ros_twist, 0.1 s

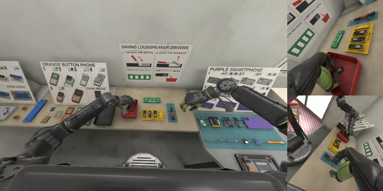R 395 -256 100, 2 0 -100, 2 100 0, 24, tips 15 27 125, 24 66 125, 6 66 126, -10 40 66, -21 39 60. L 445 109 15, 0 -1 -100, -76 65 -1, 9, tips 18 -30 107, 18 -64 108, 7 -44 70, -10 -41 61, -22 -39 56. Base. Camera 98 1 604, 62 2 -79, 3 -100 0

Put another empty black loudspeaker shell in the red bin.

right_twist: {linear: {x: 0.000, y: 0.000, z: 0.000}, angular: {x: 0.00, y: 0.00, z: 0.00}}
right_gripper: {position: 0.024}
right_thumb: {thumb_x: 0.000, thumb_y: 0.000, thumb_z: 0.000}
right_index: {index_x: 0.000, index_y: 0.000, index_z: 0.000}
right_middle: {middle_x: 0.000, middle_y: 0.000, middle_z: 0.000}
right_ring: {ring_x: 0.000, ring_y: 0.000, ring_z: 0.000}
right_little: {little_x: 0.000, little_y: 0.000, little_z: 0.000}
left_twist: {linear: {x: 0.000, y: 0.000, z: 0.000}, angular: {x: 0.00, y: 0.00, z: 0.00}}
left_gripper: {position: 0.009}
left_thumb: {thumb_x: 0.000, thumb_y: 0.000, thumb_z: 0.000}
left_index: {index_x: 0.000, index_y: 0.000, index_z: 0.000}
left_middle: {middle_x: 0.000, middle_y: 0.000, middle_z: 0.000}
left_ring: {ring_x: 0.000, ring_y: 0.000, ring_z: 0.000}
left_little: {little_x: 0.000, little_y: 0.000, little_z: 0.000}
cmd_vel: {linear: {x: 0.000, y: 0.000}, angular: {z: 0.00}}
